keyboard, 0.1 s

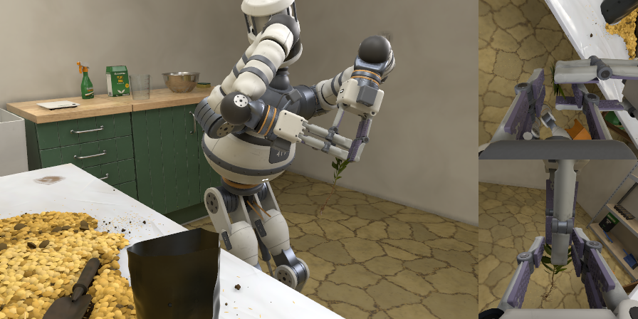R 204 225 860, 92 39 3, 18 -35 -92, 39. L 219 228 860, -34 88 -35, -93 -37 -4, 40. Camera 451, 0 27 96, 100 1 0

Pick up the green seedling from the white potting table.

R> x1 L> a2 f4 s1
